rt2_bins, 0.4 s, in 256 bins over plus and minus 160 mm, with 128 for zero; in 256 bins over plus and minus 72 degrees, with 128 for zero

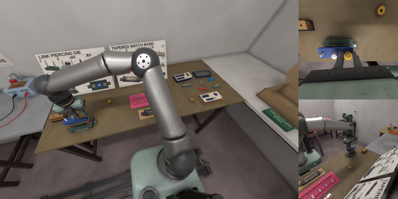R 349 432 106, 0 0 -100, 11 -99 0, 26. Base. Camera 6 133 585, 60 -14 -79, -23 -97 0

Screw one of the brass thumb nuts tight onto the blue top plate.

0 128 128 128 127 127 44 213 128 128 128
